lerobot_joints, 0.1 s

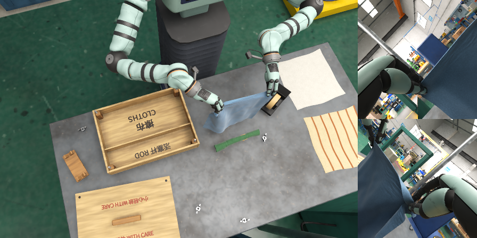R joints 47 47 -31 108 65 -56 33, 561 -106 1133, 40 31 -86, 68 53 50, 0, tips 13 38 103, 18 50 105, 3 39 104. L joints 55 51 -51 118 27 -75 91, 561 110 1132, 60 -13 -79, -77 17 -62, 0, tips 12 -35 106, 19 -43 106, 2 -40 106. Torso joints 337. Base. Camera 849 -361 2091, -29 10 -95, 31 95 1
{"right_j1.pos": 47.0, "right_j2.pos": 46.6, "right_j3.pos": -30.6, "right_j4.pos": 107.5, "right_j5.pos": 64.9, "right_j6.pos": -56.2, "right_j7.pos": 32.7, "right_grip.pos": 0, "right_thumb_x.pos": 13.1, "right_thumb_y.pos": 37.8, "right_thumb_z.pos": 103.3, "right_index_x.pos": 18.1, "right_index_y.pos": 50.4, "right_index_z.pos": 104.6, "right_middle_x.pos": 3.4, "right_middle_y.pos": 38.6, "right_middle_z.pos": 104.3, "left_j1.pos": 55.2, "left_j2.pos": 50.9, "left_j3.pos": -51.3, "left_j4.pos": 117.9, "left_j5.pos": 27.5, "left_j6.pos": -74.9, "left_j7.pos": 91.2, "left_grip.pos": 0, "left_thumb_x.pos": 12.0, "left_thumb_y.pos": -35.2, "left_thumb_z.pos": 105.7, "left_index_x.pos": 18.7, "left_index_y.pos": -42.6, "left_index_z.pos": 105.7, "left_middle_x.pos": 2.5, "left_middle_y.pos": -39.8, "left_middle_z.pos": 106.1, "t1.pos": 337.0, "forward.pos": 0.0, "left.pos": 0.0, "turn_left.pos": 0.0}

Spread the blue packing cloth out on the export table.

{"right_j1.pos": 46.9, "right_j2.pos": 46.6, "right_j3.pos": -30.6, "right_j4.pos": 107.5, "right_j5.pos": 65.0, "right_j6.pos": -56.2, "right_j7.pos": 32.8, "right_grip.pos": 0, "right_thumb_x.pos": 14.1, "right_thumb_y.pos": 44.8, "right_thumb_z.pos": 100.5, "right_index_x.pos": 17.6, "right_index_y.pos": 46.0, "right_index_z.pos": 103.0, "right_middle_x.pos": 3.7, "right_middle_y.pos": 37.5, "right_middle_z.pos": 103.7, "left_j1.pos": 55.3, "left_j2.pos": 50.9, "left_j3.pos": -51.3, "left_j4.pos": 117.8, "left_j5.pos": 27.5, "left_j6.pos": -74.8, "left_j7.pos": 91.1, "left_grip.pos": 0, "left_thumb_x.pos": 13.7, "left_thumb_y.pos": -49.5, "left_thumb_z.pos": 101.3, "left_index_x.pos": 16.6, "left_index_y.pos": -31.4, "left_index_z.pos": 101.6, "left_middle_x.pos": 3.4, "left_middle_y.pos": -35.6, "left_middle_z.pos": 104.0, "t1.pos": 337.0, "forward.pos": -0.1, "left.pos": 0.0, "turn_left.pos": 0.0}
